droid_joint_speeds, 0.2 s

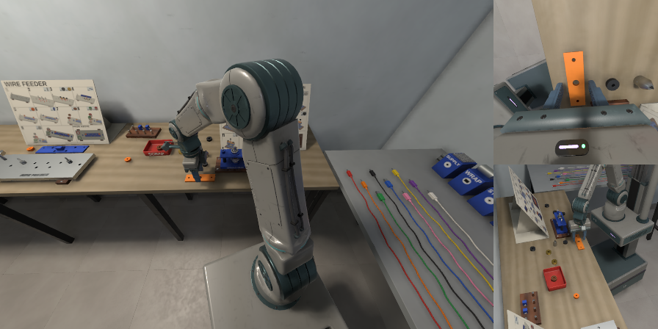R joints -5 18 19 111 -8 52 -43, 475 164 32, 0 0 -100, 95 -31 0, 49. Torso joints 345. Camera -1 124 556, 64 -23 -73, -33 -94 0

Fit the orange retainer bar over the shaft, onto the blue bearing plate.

[-0.01, 0.02, 0.00, 0.01, -0.01, -0.03, 0.01, 0.55, 0.000]
